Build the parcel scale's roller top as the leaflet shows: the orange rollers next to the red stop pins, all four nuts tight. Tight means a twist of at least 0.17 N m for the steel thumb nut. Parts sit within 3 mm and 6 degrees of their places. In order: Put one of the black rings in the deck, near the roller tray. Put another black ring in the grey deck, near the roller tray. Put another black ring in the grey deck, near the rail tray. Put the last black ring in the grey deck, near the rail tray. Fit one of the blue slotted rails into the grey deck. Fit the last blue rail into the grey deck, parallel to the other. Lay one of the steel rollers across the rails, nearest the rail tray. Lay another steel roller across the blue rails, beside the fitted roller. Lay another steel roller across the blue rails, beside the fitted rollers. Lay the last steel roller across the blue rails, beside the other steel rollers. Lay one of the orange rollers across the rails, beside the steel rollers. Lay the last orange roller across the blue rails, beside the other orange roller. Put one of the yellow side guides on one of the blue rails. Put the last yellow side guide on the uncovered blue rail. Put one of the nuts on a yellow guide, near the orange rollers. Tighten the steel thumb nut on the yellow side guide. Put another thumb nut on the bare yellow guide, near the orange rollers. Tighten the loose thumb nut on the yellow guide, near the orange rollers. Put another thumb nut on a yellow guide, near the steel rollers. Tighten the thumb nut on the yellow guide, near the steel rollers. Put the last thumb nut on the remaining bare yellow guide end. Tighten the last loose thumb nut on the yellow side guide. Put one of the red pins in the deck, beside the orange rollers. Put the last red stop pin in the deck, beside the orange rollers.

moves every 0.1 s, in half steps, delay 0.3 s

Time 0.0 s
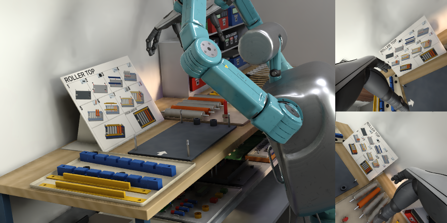C515 R535577796500600500403500524096t515488623i521606624m504606625e591583823 L498572709500600500597500476096t515512623i521394624m504394625e521569646

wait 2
R500502500 L500502500
Re504498502 Le498498497
hold
R500500500e508492504 L500500500e500492493
Re511492504 Le500492493
Re514490505 Le498490491
Re512490506 Le498490491
Re515488506 Le500488490
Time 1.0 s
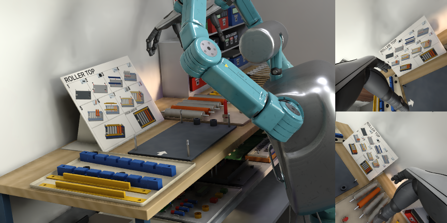C515 R535577796500600500403500524096t515488623i521606624m504606625e592583824 L498572709500600500597500476096t515512623i521394624m504394625e521568645

R500502500e516486505 Le500488490
Re518486507 L498502501e500486490
Re519484505 Le500484487
Re521480504 Le500482487
Re522480506 Le502482486
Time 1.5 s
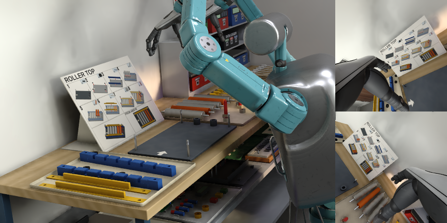C515 R534577796500600500403500525096t515488623i521606624m504606625e597579825 L498572709500600500597500476096t515512623i521394624m504394625e521564642

Re524478505 Le502480486
Re524478505 Le502480486
Re524476505 Le503478488
Re524474505 Le505478486
Re524472502 L500502500e505478486
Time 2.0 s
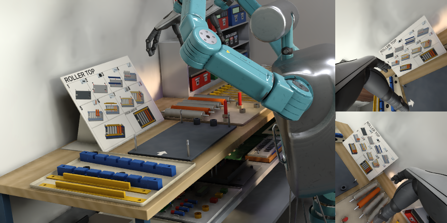C515 R534577796500600500403500524096t515488623i521606624m504606625e603573827 L498572709500600500597500476096t515512623i521394624m504394625e522559639

Re521476501 Le504480489
Re517478502 Le503482490
Re518476501 Le503480490
Re521472501 Le506476491
Re521470501 L502500499e507476490
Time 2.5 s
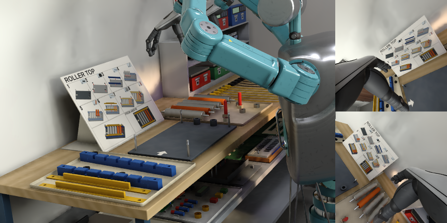C515 R535577796500600500403500525096t515488623i521606624m504606625e608568827 L498572709500600500597500476096t515512623i521394624m504394625e522554636

Re520470500 Le506478491
Re517472499 Le506480491
Re513476500 Le505480494
Re516472501 Le505478494
Re517468499 Le507476492
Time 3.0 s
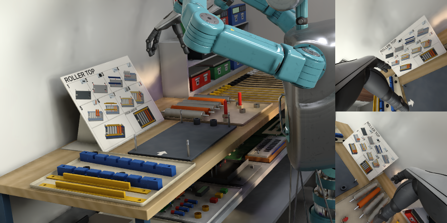C515 R534577796500600500403500524096t515488623i521606624m504606625e614559827 L498572709500600500597500476096t515512623i521394624m504394625e524547633

Re514470499 Le505478494
Re514470499 L500500500e505478494
R500498500e514468499 Le506476495
Re512470499 Le506478495
Re510474500 Le505480496
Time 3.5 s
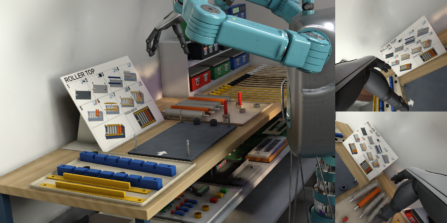C515 R535577796500600500403500524096t515488623i521606624m504606625e617553827 L498572709500600500597500476096t515512623i521394624m504394625e525543632

Re510470500 Le506478495
Re512466499 L500498500e506474495
Re509470498 Le505478496
Re507476500 Le503484498
Re504480499 Le503486498
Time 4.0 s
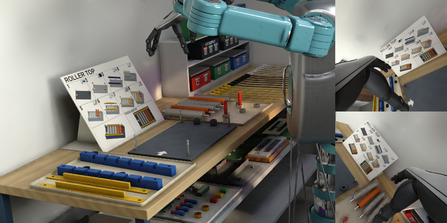C515 R534577796500600500403500524096t515488623i521606624m504606625e620543827 L498572709500600500597500476096t515512623i521394624m504394625e527535630

R500498500e504482499 Le503488498
Re502486499 Le502488499
Re503488500 L500498500e502490499
R500498500 Le502492499
hold
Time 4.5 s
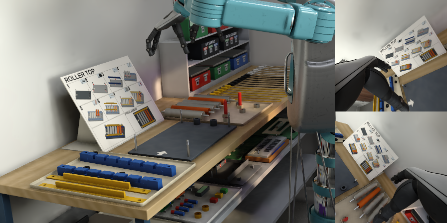C515 R535577796500600500403500524096t515488623i521606624m504606625e621539827 L498572709500600500597500476096t515512623i521394624m504394625e528532630

Re502494499 Le503498500
hold
hold
hold
hold
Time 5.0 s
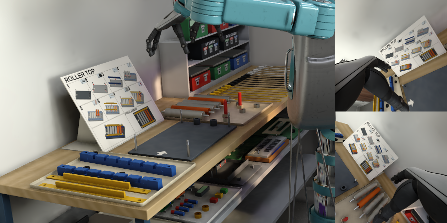C515 R534577796500600500403500524096t515488623i521606624m504606625e622536827 L498572709500600500597500476096t515512623i521394624m504394625e528530630

R484514489t500501501i500499501m500498500 L520498490
R469530476t500507501i500493501m500493500 L543498477
R454544462t500511501i500488501m500488500 L559498465
R444550457t500515501i500486500m500488500 L568500461
R435562451t500513500i500488500m500488500 L574500459
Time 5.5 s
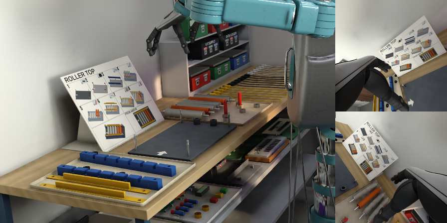C515 R533579795500600500403500524096t515489623i521604625m504605625e618536826 L501572708500600500597500475096t515512623i521394624m504394625e529530627

R428570445t500512500i500488500m500488500 L574500459e509490468
R422574441t500513500i500488500m500488500 L565500463e509486473
R420574438t500513500i500488500m500488500e408522452 L551498471
R418576439t500511500i500488500m500488500e408528442 L531500484
R418574439t500509500i500495500m500493500e412532434 L511498494
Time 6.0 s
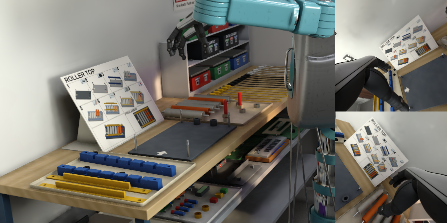C515 R516594782501600500403501524060t515509624i521583625m504585625e596539819 L519572698499600500597501475096t515512623i521394624m504394625e531529618

R422576441t500502500i500496500m500495500e422542431
R424572443t500503500m500496500e427544425
R430566448t500504499i500495499m500497499e441542426
R438558454t500501500i500499500m500499500
R449546463
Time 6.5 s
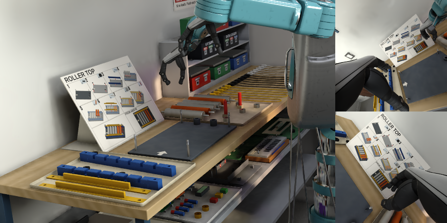C515 R497612768501600500403501524034t515523625i521571625m504572625e578546805 L524572694500600500597500476096t515512623i521394624m504394625e531528617

R460536470t500499500
R476520485
R491506494
hold
hold
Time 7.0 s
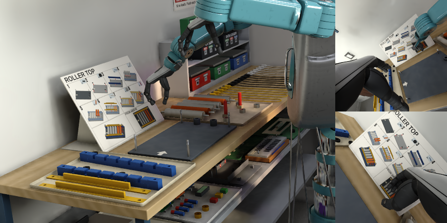C515 R482627757501600500403501524030t515524624i521569625m504570625e566556788 L524572694500600500597500476096t515512623i521394624m504394625e531528617

hold
B501502500
B503509501
B507519503
B511529505
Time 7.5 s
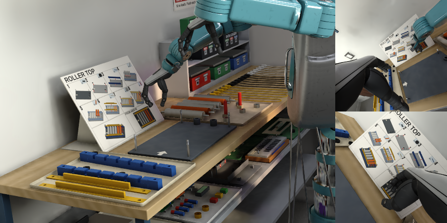C515 R481628756500600500403500524030t515524624i521569625m504570625e565557786 L524572694500600500597500476096t515512623i521394624m504394625e531528617

B515537506
B518545507
B520551508
B521556509
B523560510
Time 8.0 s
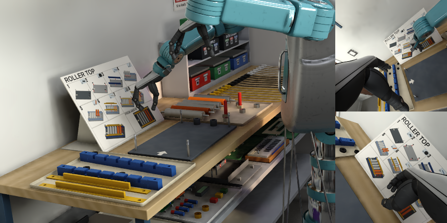C515 R472627741500600500403500523030t515524624i521569625m504570625e557557775 L515572681500600500597500477096t515512623i521394624m504394625e525528605

B524562510
B524562510
B523561510
B522559509
B520554509
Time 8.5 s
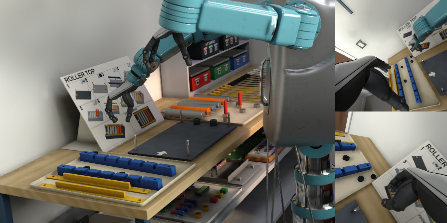C515 R450627707500600500402500519030t515524624i521569625m504570625e535557745 L496572648500600500598500481096t515512623i521394624m504394625e509528574

B518548508
B516541507
B513533505
B510524504
B506515502
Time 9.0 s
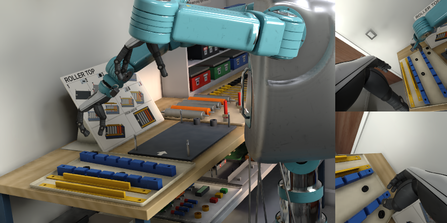C515 R432627675500600500401500516030t515524624i521569625m504570625e514557715 L480572617500600500599500484096t515512623i521394624m504394625e495528543

hold
R502500503
hold
hold
hold
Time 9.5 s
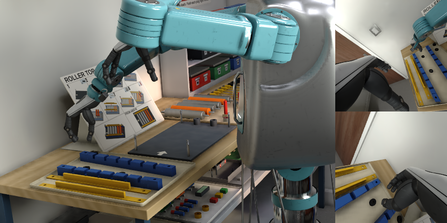C515 R426627665500600500401500515030t515524624i521569625m504570625e507557703 L475572607500600500599500485096t515512623i521394624m504394625e489528531

hold
hold
hold
Re505512504
Re508532504
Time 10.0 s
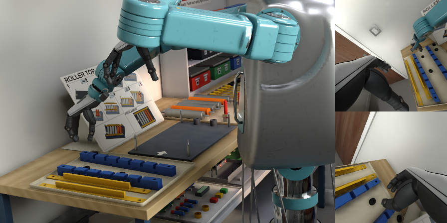C515 R427628665500600500401500515030t515524624i521569625m504570625e507557703 L475572608500600500599500485096t515512623i521394624m504394625e489528531

Re511544504
Re512548503
Re513550498
Re514550495
Re514548489
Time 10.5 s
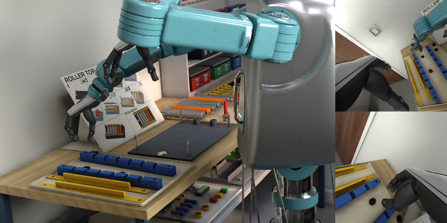C515 R427627665500600500401500515030t515524624i521569625m504570625e509565704 L475572608500600500599500485096t515512623i521394624m504394625e489528531

Re515546486
Re514544482
Re513546478
Re513544475
Re512536476
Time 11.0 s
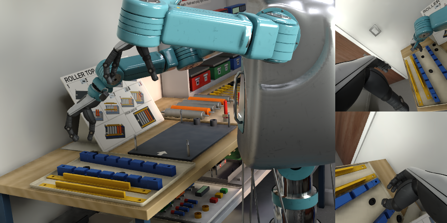C515 R427627665500600500401500515030t515524624i521569625m504570625e512574702 L475572608500600500599500485096t515512623i521394624m504394625e489528531

hold
hold
hold
R497526500
R497554500
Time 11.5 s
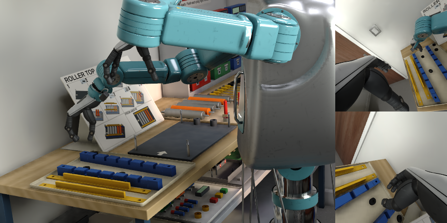C515 R427628665500600500401500515030t515524624i521569625m504570625e515584697 L475572608500600500599500485096t515512623i521394624m504394625e489528531

R499570498
R499568498
R499566498
R500564500
R500552500
